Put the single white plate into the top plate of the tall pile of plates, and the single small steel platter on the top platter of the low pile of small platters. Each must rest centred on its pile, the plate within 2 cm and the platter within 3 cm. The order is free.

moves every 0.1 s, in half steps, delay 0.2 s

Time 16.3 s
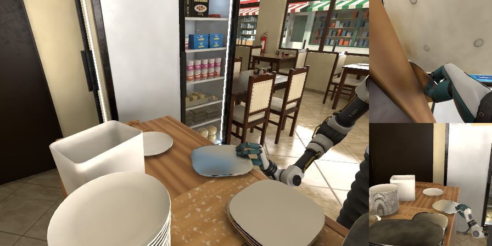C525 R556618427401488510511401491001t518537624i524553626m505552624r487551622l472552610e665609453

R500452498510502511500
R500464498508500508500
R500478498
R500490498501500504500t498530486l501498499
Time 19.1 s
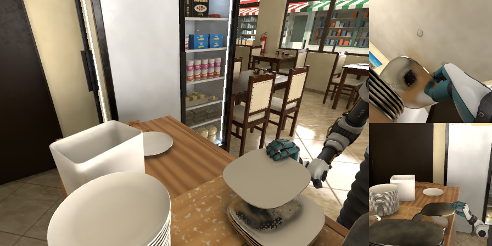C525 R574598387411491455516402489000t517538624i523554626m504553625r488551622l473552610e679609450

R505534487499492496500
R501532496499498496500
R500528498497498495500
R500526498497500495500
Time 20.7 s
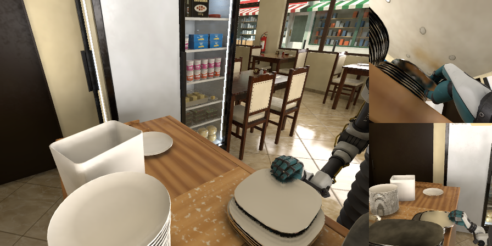C525 R578612380417500445505400492014t516531625i522561626m504560625r487559622l473559610e683613441

Rt499501500l499504500
hold
hold
R509498513
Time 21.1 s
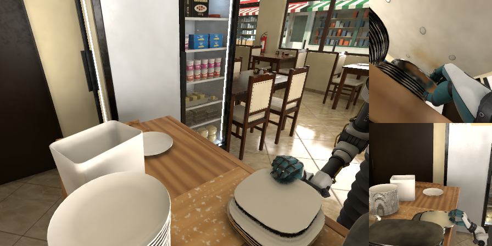C525 R578612380417500445505400492023t515528624i522566626m504566625r487566622l473567609e683613441

R517498531500500498500i499499499
R527498548503500497500
R530494553503500497500
R523482539501500494500
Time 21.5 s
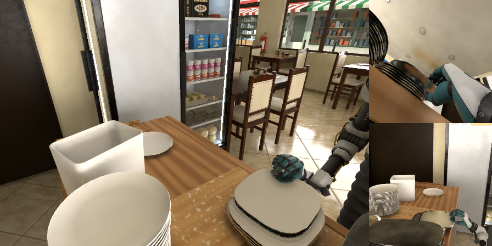C525 R579612383417501445504400492022t515528624i521566626m504566625r487566622l472568609e684611444

R510470519498500493500
R496470493498500493500
R487478476
R484488465
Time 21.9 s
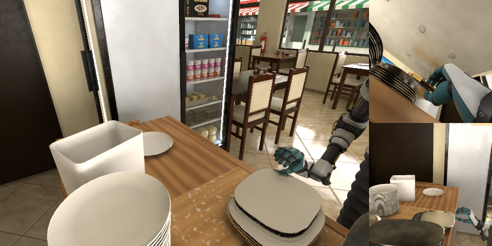C525 R583609391417504444500400492022t515528624i521565625m504566625r487566622l472568609e686603457

R482494463
R481498460
R479498460
R481498460
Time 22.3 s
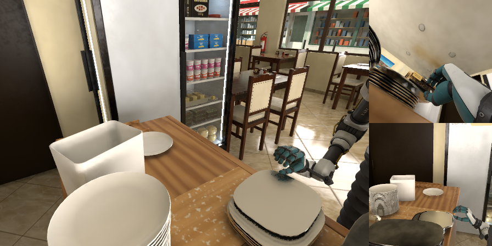C525 R581607386417505445499400493022t515528624i521565625m504566625r487566622l472568609e686606452

R484498465t501500500
R489498477
hold
hold
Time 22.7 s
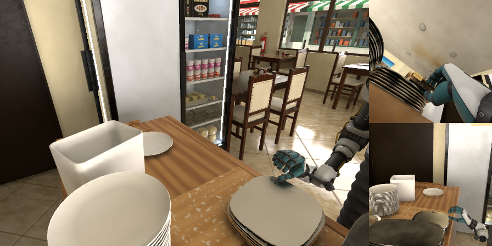C525 R577607378417505445499400493022t515528624i521565625m504566625r487566622l472568609e684612442

hold
R509492513t500499500
R516486529t500502500i500497500m500497500r500497500l500497500
R515484541500502500500t500508498m501498499
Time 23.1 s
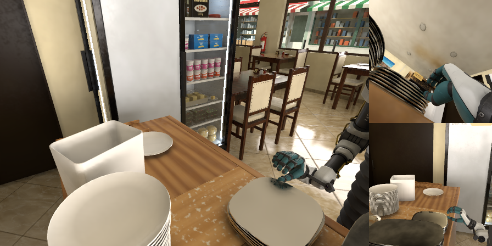C525 R576607378417505445499400493022t515529624i521565625m504566625r487566622l472568609e684612443

R503484544498504500500t501518495i500493498m501495498
R476490546499510498500t500503499i500499500m500499500
R450494545499514496500t501507498i500496499m500497500
R428498542499516496500t500495502i500502501m500501501
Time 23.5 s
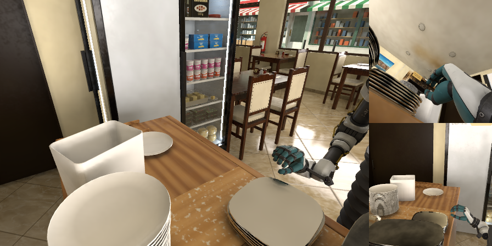C525 R578604386416505446499400493005t516540622i521560624m504562624r487563622l472565609e682605456

R420498540500518494500t499492503i500502501
R414496538500520492500
R415494535500520490500
R414494532501520486500
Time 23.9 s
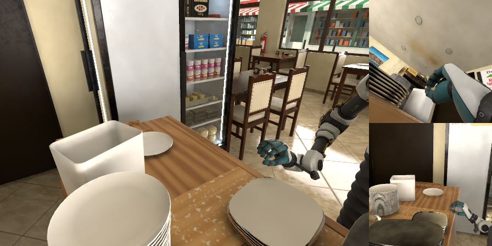C525 R564604396411508454494400494012t515534624i521561625m504562625r487563622l472565609e666599466

R414492532502520484500
R414492532502522482500
R412492532502522482500
R409494535503524480500
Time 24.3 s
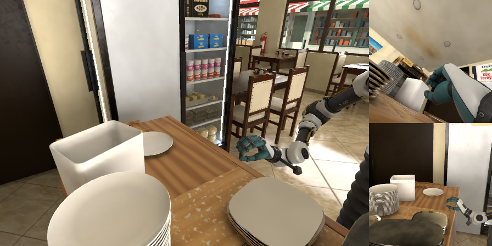C525 R547604403408516466484401495016t515531625i521562625m504562625r487563622l472565609e649590473

R405494540503526478500
R403498550504528476500
R404500556504528476500
R404502565504530476500
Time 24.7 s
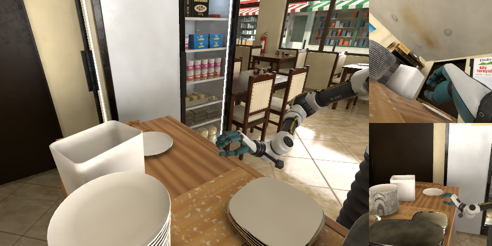C525 R532604410406528479472404497016t515531625i521562625m504562625r487563622l472565609e637584474

R406504570504530476500
R410506572504528476500
R414506573504528476500
R420506573501526478500
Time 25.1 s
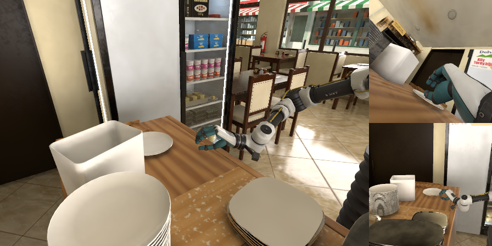C525 R511606425410544499456410502016t515531625i521562625m504562625r487563622l472565609e624578472

R428510565501522480500
R443520548499514485500
R458528529500508492500
R470534513
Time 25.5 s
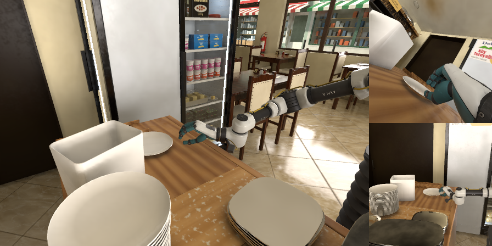C525 R496609440419557513444418509016t515531625i521562625m504562625r487563622l472565609e618579466

R476530504
R487520501
hold
hold
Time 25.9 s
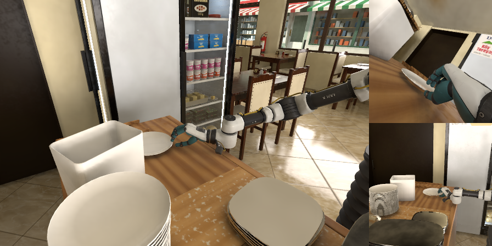C525 R490615442421559515442419510016t515531625i521562625m504562625r487563622l472565609e616585460

hold
hold
hold
R504494499
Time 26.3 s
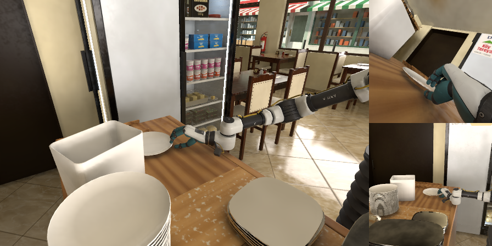C525 R489616443420559515442419510016t515531625i521562625m504562625r487563622l472565609e616586459

hold
hold
hold
R491498502
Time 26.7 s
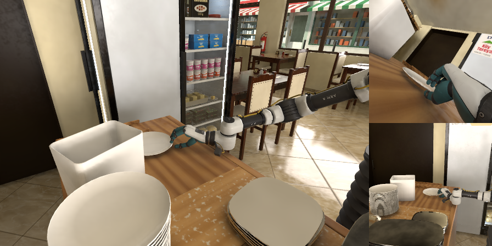C525 R489616443420559515442419510016t515531625i521562625m504562625r487563622l472565609e616585459

R480500505
R474500506
R478498505
R481496503
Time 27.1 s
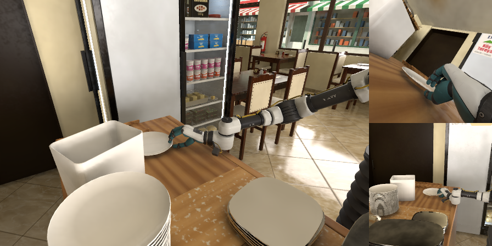C525 R486617444420559515442419511016t515531625i521562625m504562625r487563622l472565609e614587456

R483496504t500502499r500496500l500497500
Rt501508498i500498499m500499499r500494500l500494500
R498498500t501512497i500495499m500498500
R505498497t501516495i500493498m500497499
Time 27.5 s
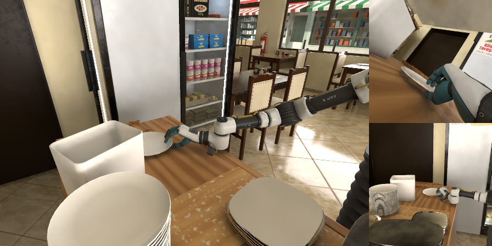C525 R482617444420559515442419511016t515531625i521562625m504562625r487561622l472563609e612587454

R507498498t501515495i500494498m500497499
Rt501513495i500496498m500497499r501496499
Ri500497499
Rt501511496r501495498
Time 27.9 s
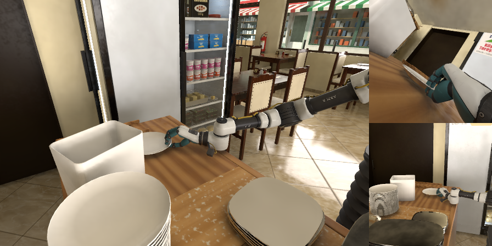C525 R483618444420559515442419510002t515540623i521556623m504559624r487559623l472559609e612588453

Ri500496499l500499500
Rt501512496
hold
R506490500m500498500
R506486500i499496499l500499500
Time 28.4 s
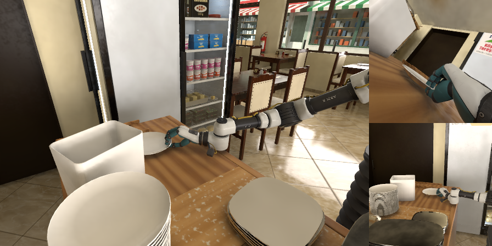C525 R483618444420559515442419510002t516540623i521555624m504559624r487559622l472558609e612588453

R506484500t501513495
R506488500i500495498m500497499
hold
hold
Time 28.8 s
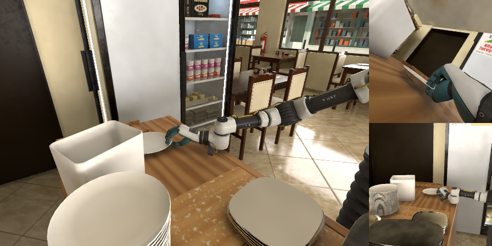C525 R483616444420559515442419510001t516540623i521556624m504558625r487559622l472557609e612587454

hold
R517494496r500496499
R532492494
R552494490
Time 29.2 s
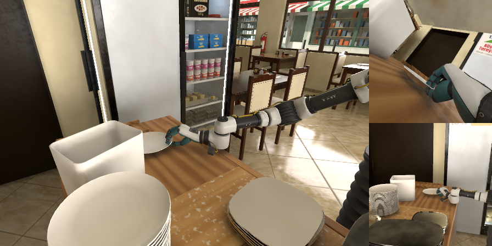C525 R484616444420559515442419510001t516540623i521555624m504558624r487559622l472557609e613586455

R563494489
R573496487
R576494486t502513495
R578496484t503513495
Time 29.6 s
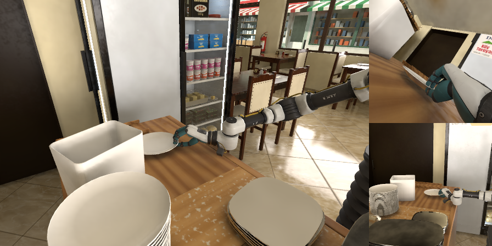C525 R495616442420558515442419510001t515540623i521555624m504558625r487557622l472557609e619583464

R578496484i499494498m500497498r501497499
R580496485
R578496486
R576496486r500498499
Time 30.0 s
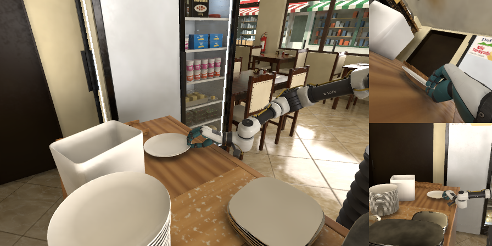C525 R510616439420558515443419510001t515540623i521555624m504558624r488557622l472557609e624574473

R576496486
R578496484
R578496486
R578496486
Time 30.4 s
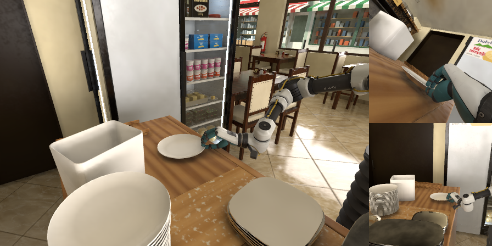C525 R525616436420558515442419510001t515540623i521555624m504558624r488556621l472557609e624564478

R576496486
R576498484
R576496484
R576496486
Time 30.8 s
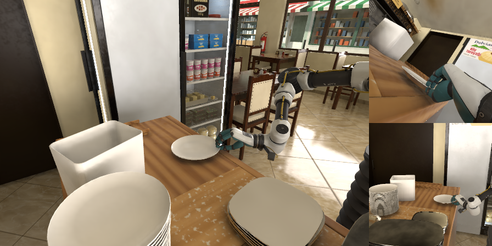C525 R540616434420559515442419510001t515540623i521555624m504558624r487556621l472557609e622556480

R574496485
R565498487r500499500
R554498489
R535504492
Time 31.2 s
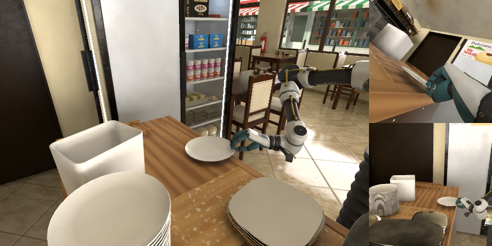C525 R555616431420559515442419510001t515540623i521555624m504558624r487556621l472557609e624555481

R520510495t503510497i500496499
R507508496t501503499i500499500m500499500r500499500
Rt500499500i500501500m500501500r500501500l500501500
Rt500497500i500504500m500503500r500503500l500504500
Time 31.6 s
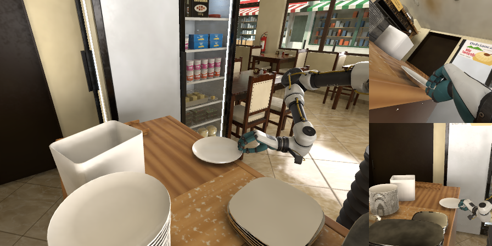C525 R560617430420558515442419510002t515539623i521555624m504558624r487557622l472557609e630560483

Rt500496500i500505500m500505500r500505500l500506500
Rt501491500i500507500m500505500r500508500l500507500
Ri500505501m500504501l500507500
Rt500495501i500504501
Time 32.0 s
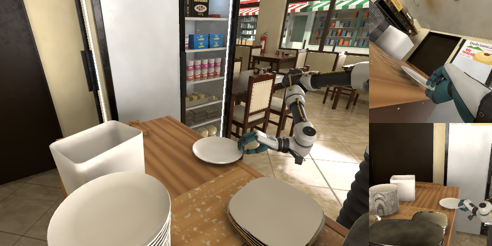C525 R560617430420559515442419510013t515534624i521561624m504563624r487562622l472563609e630560482

Rt500498501
hold
hold
hold
hold
